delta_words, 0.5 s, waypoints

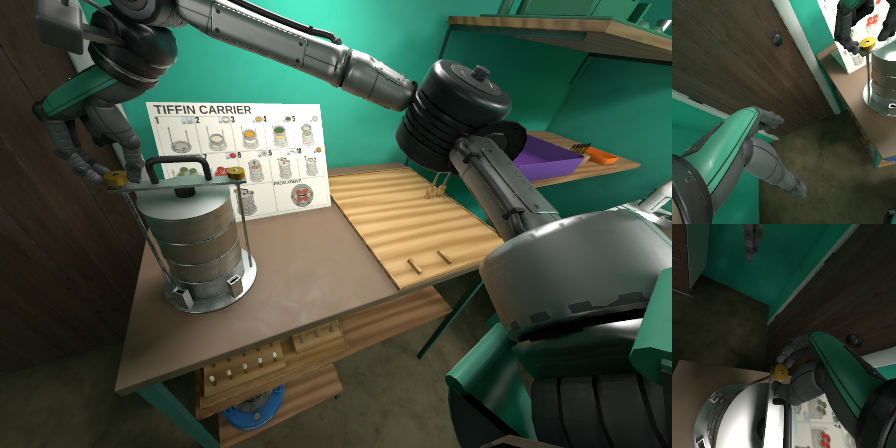R -286 188 302, 0 100 0, -100 0 -5, 28, tips 15 25 124, 24 69 126, 6 69 125, -10 42 59, -22 41 53. L -411 157 75, 0 100 0, 57 0 -82, 96, tips 15 12 123, 21 -106 124, 4 -106 125, -13 -107 122, -28 -104 102. Base. Head -35 29. Camera 439, 7 63 78, 99 -12 0

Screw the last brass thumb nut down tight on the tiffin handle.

R right 0 tipaway 0 close 9t500505500i499494500m500496500r500498507l500499507 L right 1 near 1 B500500500 E501500
